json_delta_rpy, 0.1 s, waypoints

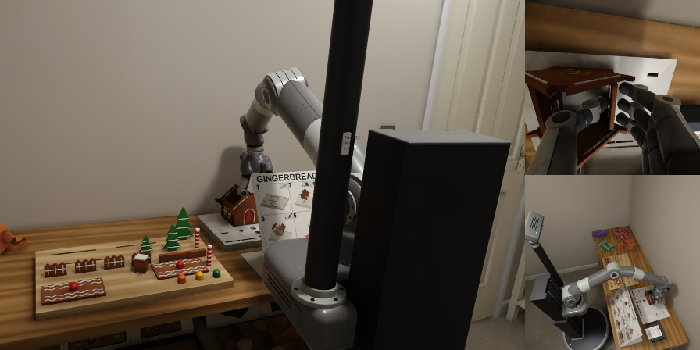R 772 -46 86, 1 -11 -99, 13 -99 11, 16, tips 0 -21 176, 30 19 178, 0 19 179, -30 18 178. Base. Camera -630 497 594, 90 -36 -26, -35 -93 7

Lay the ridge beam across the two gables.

{"arm": {"position": {"x": 0.0, "y": 0.0, "z": 2.5}, "rotation": {"roll": 0.0, "pitch": -0.1, "yaw": 0.5}, "thumb": {"thumb_x": 0.0, "thumb_y": 0.2, "thumb_z": -0.1}, "index": {"index_x": 0.0, "index_y": 0.2, "index_z": 0.0}, "middle": {"middle_x": 0.0, "middle_y": 0.9, "middle_z": 0.0}, "ring": {"ring_x": 0.0, "ring_y": -0.1, "ring_z": 0.0}}}
